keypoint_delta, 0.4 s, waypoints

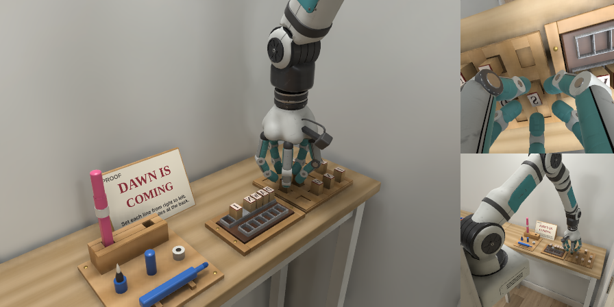R 118 364 634, 5 100 5, -89 2 46, 34, tips 0 -25 147, 24 -8 147, 15 21 147, -15 20 147, -25 -8 147. Base. Camera 420, 0 45 89, 100 -1 0

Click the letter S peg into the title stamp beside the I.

R497519505482500512517499488t500511500i489504500m493490501r507492500l513504500 B500500500
